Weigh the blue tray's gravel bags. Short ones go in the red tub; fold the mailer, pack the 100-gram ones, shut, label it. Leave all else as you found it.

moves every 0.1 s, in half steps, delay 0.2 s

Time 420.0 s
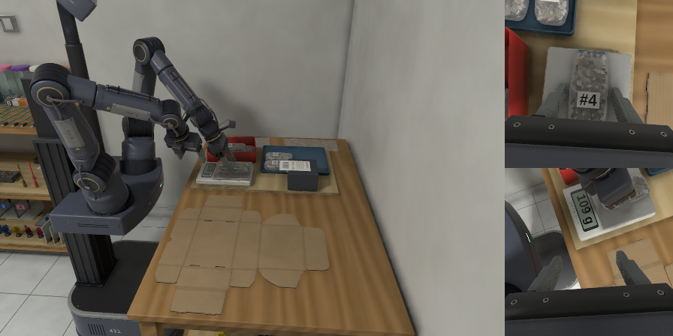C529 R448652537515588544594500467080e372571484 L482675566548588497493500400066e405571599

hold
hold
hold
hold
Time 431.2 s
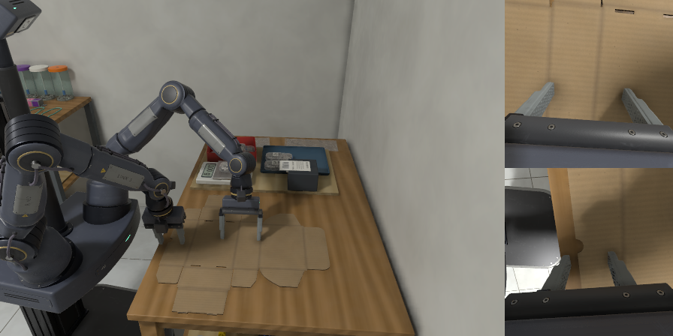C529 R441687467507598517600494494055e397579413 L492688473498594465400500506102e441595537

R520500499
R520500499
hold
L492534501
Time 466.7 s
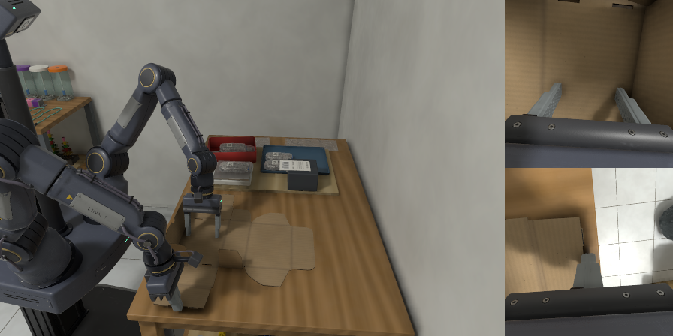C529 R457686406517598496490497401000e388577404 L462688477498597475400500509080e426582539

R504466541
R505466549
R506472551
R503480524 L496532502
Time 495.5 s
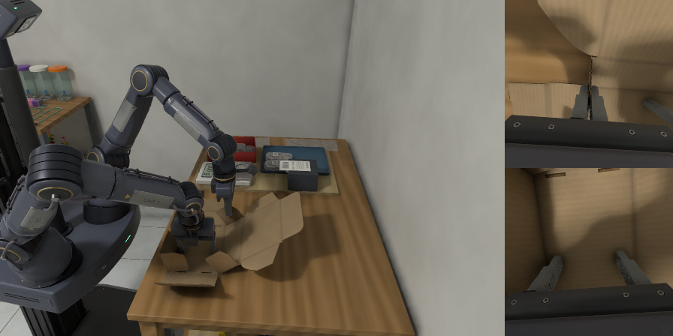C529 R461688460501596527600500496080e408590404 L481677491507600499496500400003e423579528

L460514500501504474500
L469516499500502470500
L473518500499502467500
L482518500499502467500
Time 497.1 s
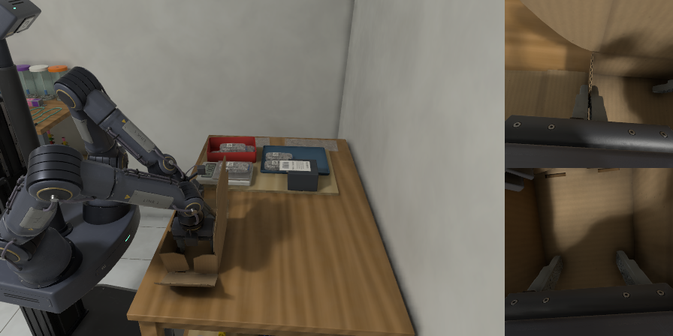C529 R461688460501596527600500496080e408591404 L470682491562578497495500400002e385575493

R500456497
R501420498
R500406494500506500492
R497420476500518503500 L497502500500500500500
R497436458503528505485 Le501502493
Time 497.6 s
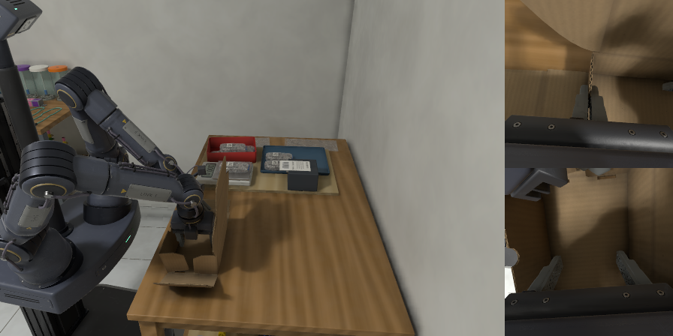C529 R461680460501596527600500495080e404587404 L470682491562578497495500400002e384575493

R498458445503534505500
R499472443503536505493
R496478441505538507500
R498480439505538507493
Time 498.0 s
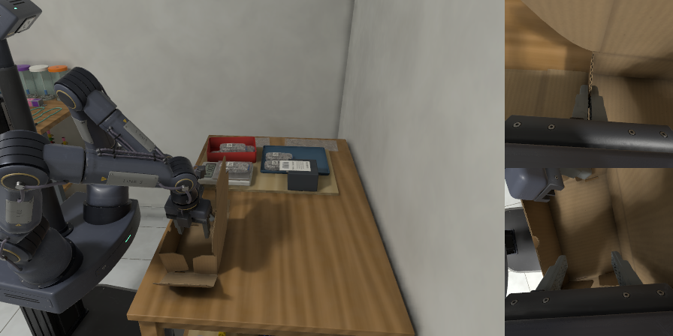C529 R461666452503596528597503477065e394582402 L470682491562578497495500400002e384575492

R499480441503536505500
R498482442503536505492 L499502502
R498486439502538507500
R499490441502536507493
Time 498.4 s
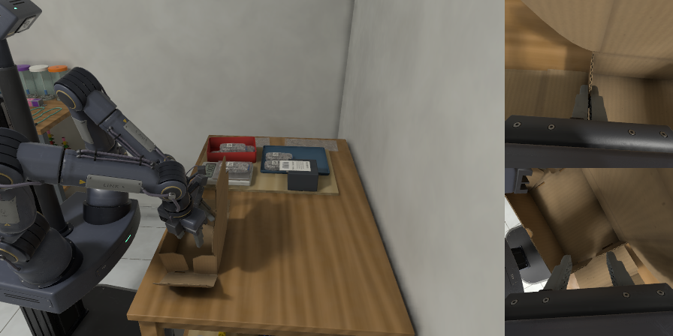C529 R461661439507595529587509451051e387579399 L470682491562578497495500400002e384575492

R498494439503536505500
R498500439505536507493
R497502436505538507500
R499502438502538507492
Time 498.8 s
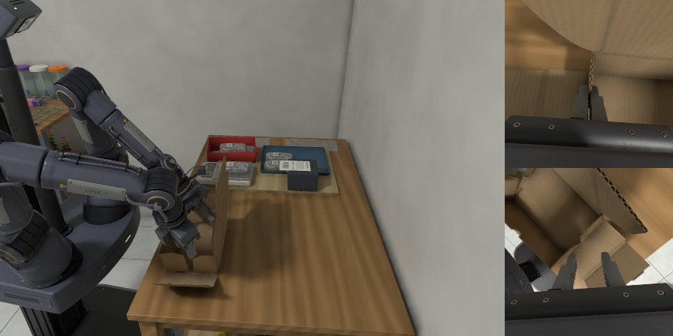C529 R461659425511595529570514430036e381578397 L470682491562578497495500400002e384575492

R499502438502538507500
R498504439503536505493
R496510444503536505500
R497518452503536505494
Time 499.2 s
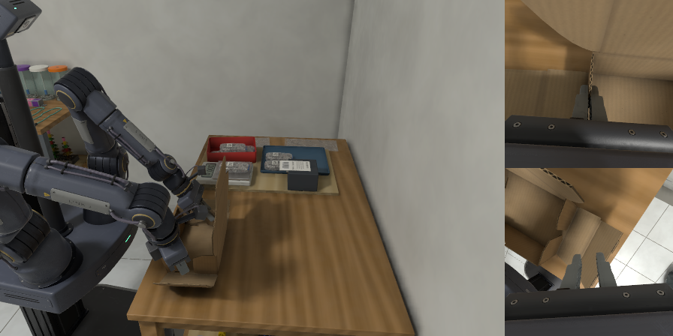C529 R460659412514595528547519414021e378578395 L470682491562578497495500400002e384575492

R499530462502538507500
R497542470503538508493
R496552480503536505500
R496554483503534505500
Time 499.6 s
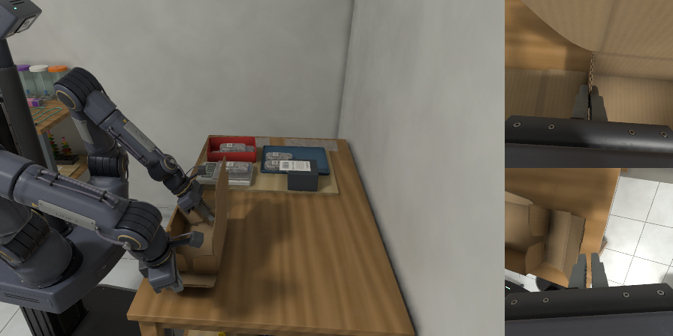C529 R460663400517595527520523405007e378578394 L470682491562578497495500400002e384575492

R497534492502522504500
hold
hold
hold
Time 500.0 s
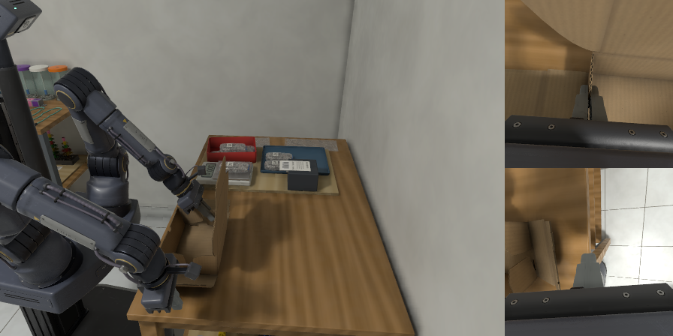C529 R460673397519595525496526404000e381580393 L470682491562578497495500400002e384575492

hold
hold
R499498504
hold
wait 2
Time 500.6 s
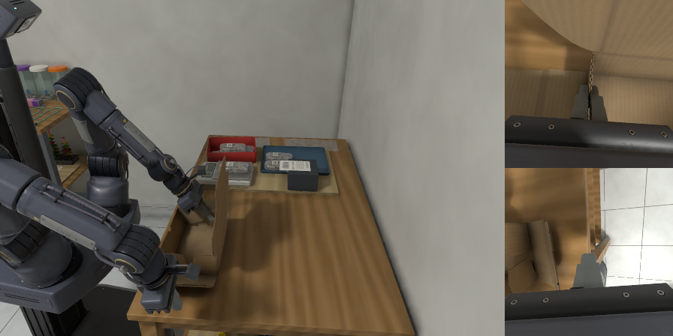C529 R460674397519595525496526403000e381580393 L470682491562578497495500400002e384575492

R498520517
R496540534498502499500
R498534551500504494500
R499510558499504492515
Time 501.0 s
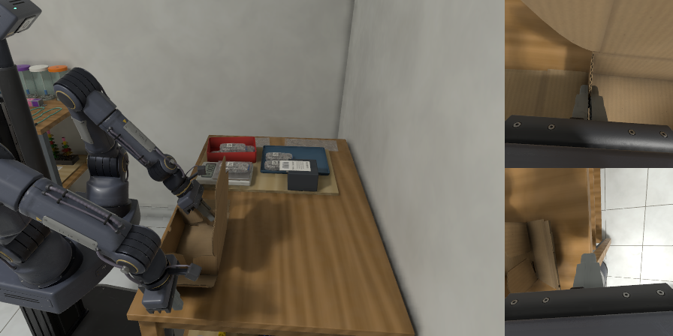C529 R460677399519595525496526403000e381580393 L470682491562578497495500400002e384575492

R500474548499504489500
R499446537501502487540
R502440531498504485500
R506448532496504483540
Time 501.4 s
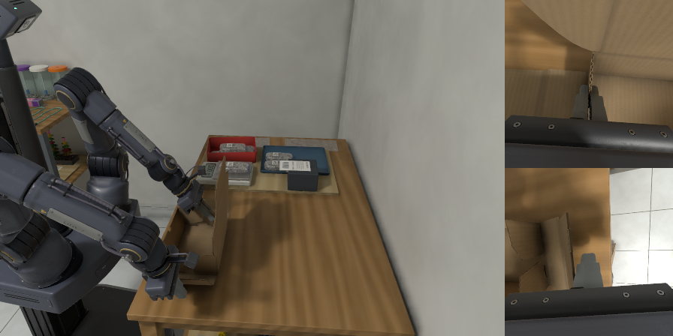C529 R460676409526594523495526403000e380578396 L470682491562578497495500400002e384575492

R509466526495502488540
R510478522495502490540
R510486522495502490528
R511486523494502489524
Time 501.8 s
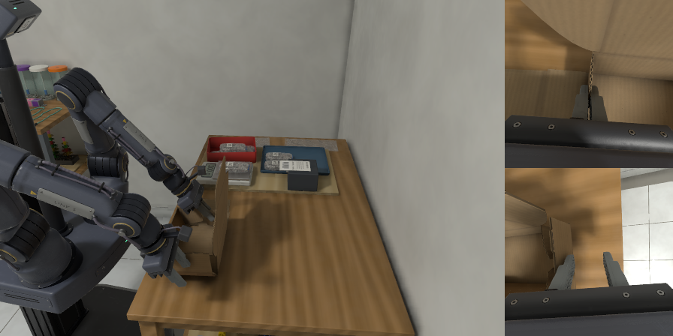C529 R461667415536591520495523403049e373574399 L470682491562578497495500400002e384575492

R515486534488502489500
R519486551484502488500
R520494563482502487500
R518504561481502486500
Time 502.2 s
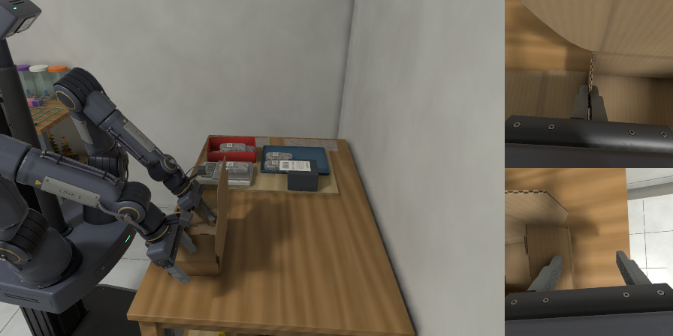C529 R464664421543589513496517402080e372573402 L470682491562578497495500400002e384575492

R509522556481502488500
R503536548482502490490
R501550535488500495500e541502544
R500558524496500499472
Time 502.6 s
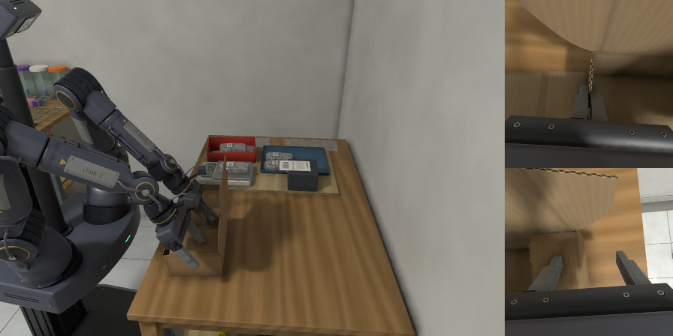C529 R468667433551586500495503400080e376571411 L470682491562578497495500400002e384575492

R498552511
R498542506499500502467
R495546490493502505500
R494550476486504507474
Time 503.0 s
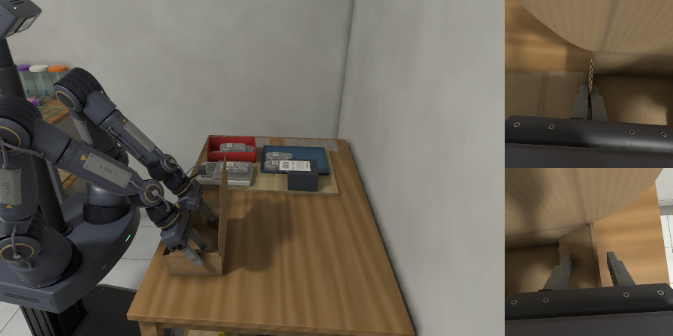C529 R468674440554584500496502400046e383571419 L470682491562578497495500400002e384575492

R493554475486504507500
R494556473486504509500
R493558472484506510500
R501502498500500500500 L501500498
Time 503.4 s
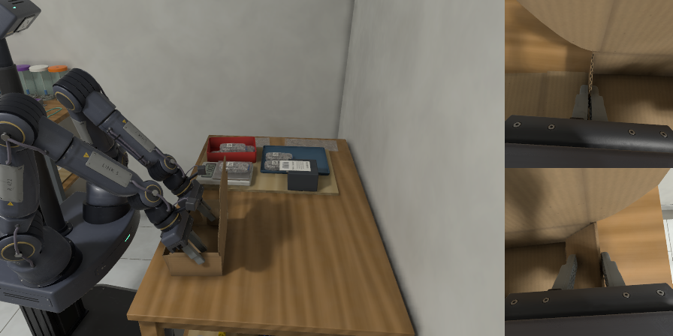C529 R469676440556583498498500400035e384571422 L470682491562578497495500400002e384576491

hold
L501500498500500500500
R501504498
hold
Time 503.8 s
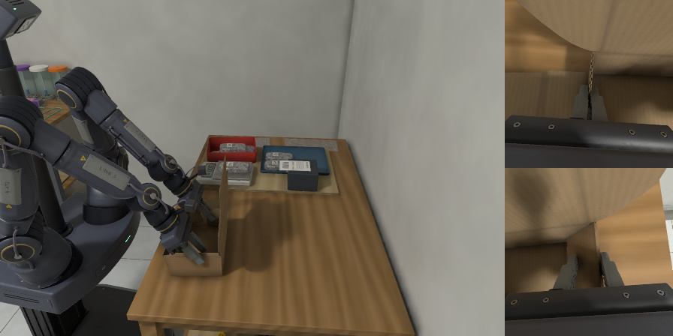C529 R469675439557582502499503400034e383572420 L471682491562578497495500400002e385575493

R499498502500500500500
hold
hold
hold
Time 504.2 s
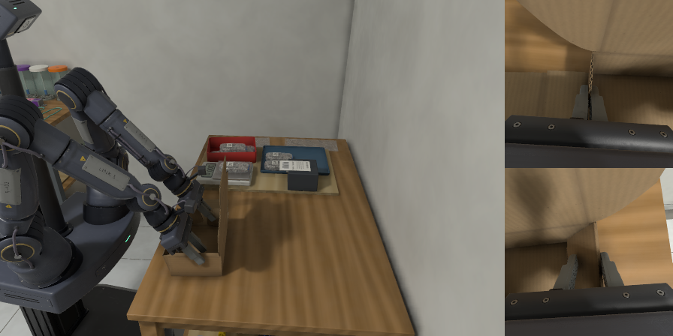C529 R468675440557582503498505400033e383571420 L471682491562578497495500400002e384575492

R500500500494500500510
R500500500494500500505
hold
R498504499
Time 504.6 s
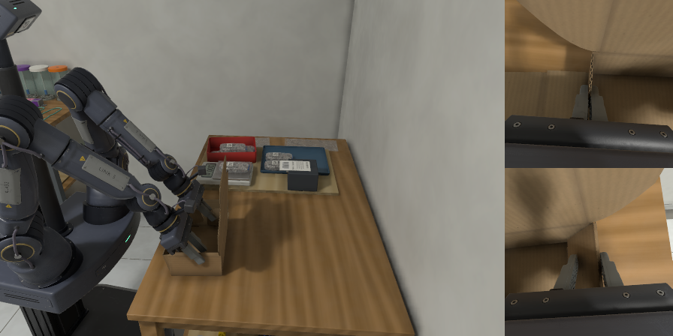C529 R468675440557582503498505400033e383571420 L471682491562578497496500400002e385575492

hold
hold
R498502499500500500500
hold
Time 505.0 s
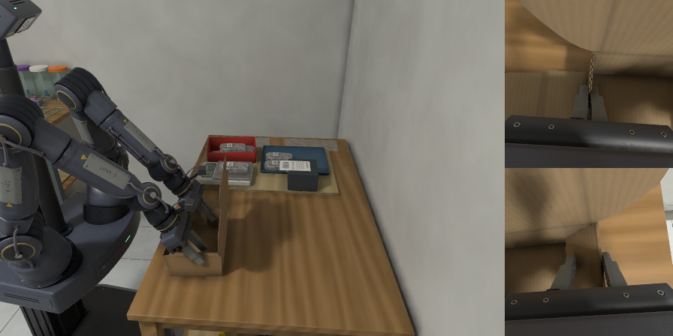C529 R469675440557582502499503400039e383571421 L471682491562578497495500400002e384575492

hold
R496504499493500496505
R491504498487502491500e493494553
R489504501489502488500e489494567
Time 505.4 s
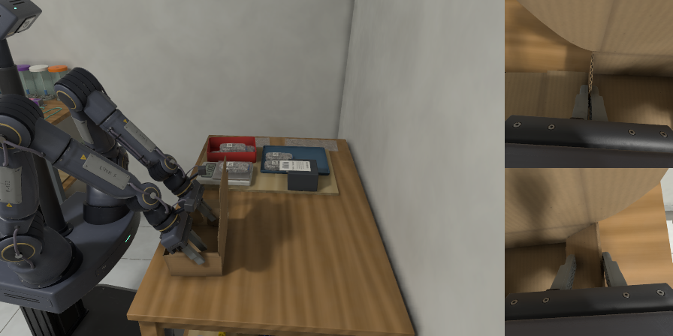C529 R469675440558582502499503400039e383571421 L471682491562578497495500400002e384575492

R483508501492500488508e487496569
R479510497494500492500e495498530
R484506497496502489500e503500484
R490502496499502486500e509504460
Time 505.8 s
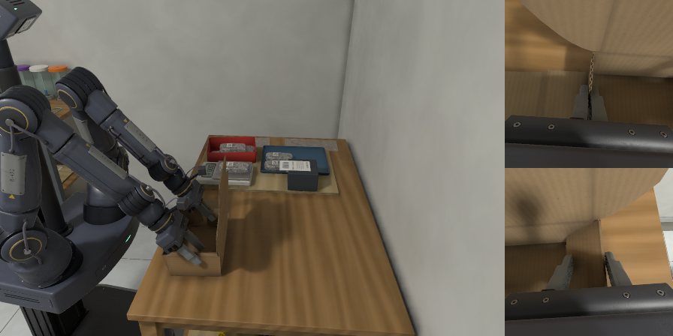C529 R466676441564576497499496400047e381570433 L471682490562578497495500400002e385575493

R490502499500500482500e514506454
R487502499499500477500e521510458
R483504501500500473506
R480506501500500470500
